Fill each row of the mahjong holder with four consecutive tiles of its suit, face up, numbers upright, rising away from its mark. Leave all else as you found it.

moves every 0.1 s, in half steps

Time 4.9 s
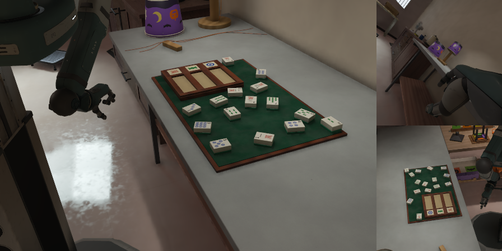C532 R422645518516588545537452580034t515513625i515580626m506543574e431547527

R500544500e500544500
R500544500e500544500
R501540499e500542500
R500544500e500544500
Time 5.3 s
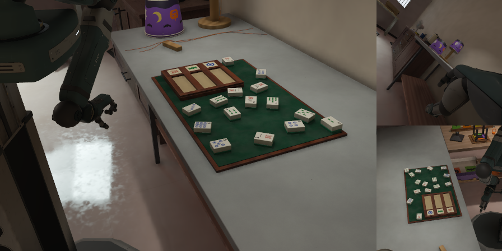C532 R423654518516588545537452580034t515513625i515580626m506543574e431556527

R500544500e500544500
R500544500e500544500
R500542500e500542500
R500538500e500540500
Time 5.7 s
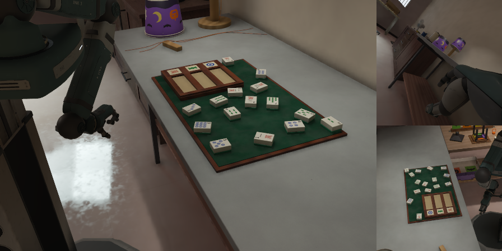C532 R423664518516588545537452580034t515513625i515580626m506543574e431566527

R500528500e501532501
R500518500e501522501
hold
hold
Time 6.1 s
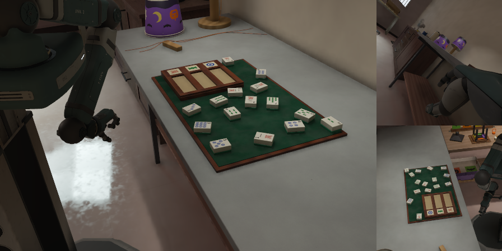C532 R423667518516588545537452580034t515513625i515580626m506543574e431570527

hold
hold
hold
R499526499491502508500
R499554501479506519500
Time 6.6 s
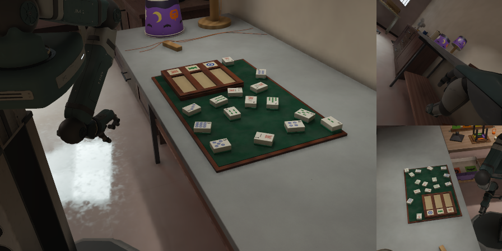C532 R422669518514589543539455581034t515513625i515580626m506543574e431570527

R497576503469510531500
R496584501462516538500
R496568504460520540500
R497544508462522538500
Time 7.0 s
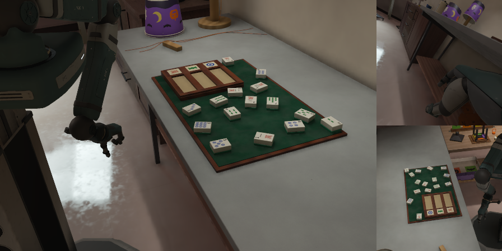C532 R421684518496597522553483583034t515513625i515580626m506543574e431565528

R501512516468524536500
R503486521470528533500
R505466523475528529500
R505454523478528526500
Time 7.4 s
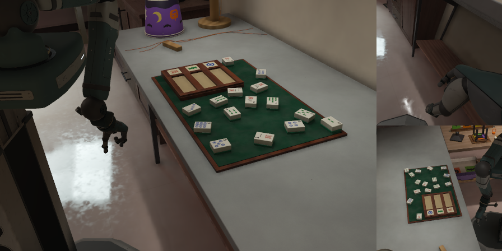C532 R420684521470596502569520570034t515513625i515580626m506543574e432548530

R502444520478530526500
R499436517478532523500
R501424513479534522500
R501414510479538519500
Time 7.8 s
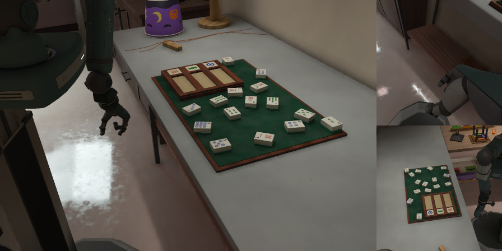C532 R420670525454589497578542547034t515513625i515580626m506543574e430526528

R503402506479540519500
R506394503480542516500
R516390499480544513500
R523392495480548513500
